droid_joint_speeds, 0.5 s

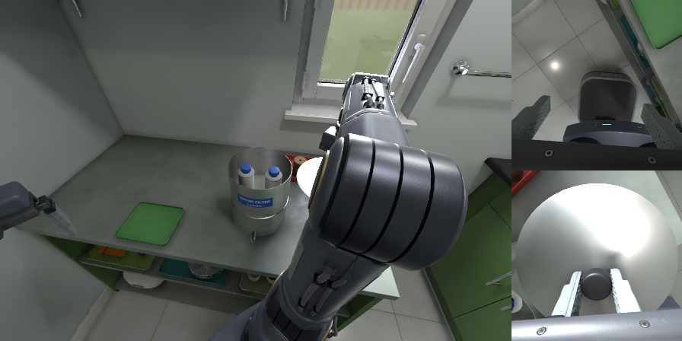R joints 83 -19 19 94 -2 86 20, 180 -489 277, 0 0 -100, -100 -9 0, 33. L joints -27 18 2 75 -18 96 28, 429 121 312, 0 0 -100, 0 -100 0, 110. Torso joints 412. Base. Head -43 42. Camera 33 -57 652, 55 -50 -67, -68 -74 0

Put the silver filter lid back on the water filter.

[-0.18, 0.09, 0.42, -0.28, -0.09, 0.27, 0.15, 0.82, 0.00, 0.00, 0.00, 0.00, 0.00, 0.00, 0.00, 0.00, 0.000, 0.000, 0.000, 0.000, 0.00, 0.00]
